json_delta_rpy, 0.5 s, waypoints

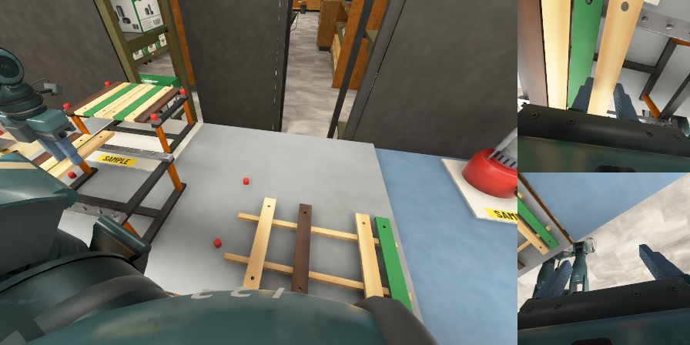R 329 -378 260, 0 0 -100, 0 -100 0, 110. L 206 628 190, 0 0 -100, 29 -96 0, 34. Base. Head 30 45. Camera 100 40 520, 62 35 -70, 49 -87 0

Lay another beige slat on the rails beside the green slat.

{"right": {"position": {"x": 0.1, "y": -0.2, "z": 0.0}}, "left": {"position": {"x": -0.3, "y": 3.4, "z": -8.7}, "rotation": {"roll": 0.3, "pitch": 0.1, "yaw": 0.0}, "grip": 0.00}, "base": {"forward": 0.1, "left": 0.2, "turn_left": 0.0}}
